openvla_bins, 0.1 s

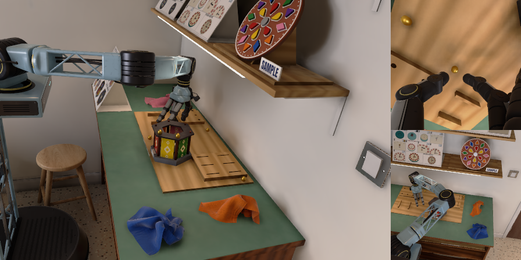R -78 -60 1613, -12 89 44, -66 27 -71, 27, tips 0 -26 176, 30 122 159, 0 24 178, -30 119 162. Base. Camera 748, 12 -89 -45

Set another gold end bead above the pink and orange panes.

127 130 129 128 128 128 45 128 128 128 128 128 128 128 128 128 128 128 128 128 128 128
